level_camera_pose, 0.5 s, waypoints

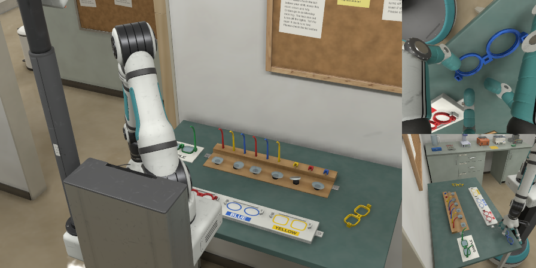R -247 1116 1347, 0 100 0, 50 0 86, 46, tips 0 -31 132, 111 -36 131, 18 25 133, -18 25 133, -111 -36 131. Base. Camera 1146, -3 55 84, 100 5 0
R438779587500600500550500586046t500500500i500500500m500500500r500500500l500500500 B500500500

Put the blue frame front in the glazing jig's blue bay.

R438786587500600500550500586046i502499498r500500499l498499499
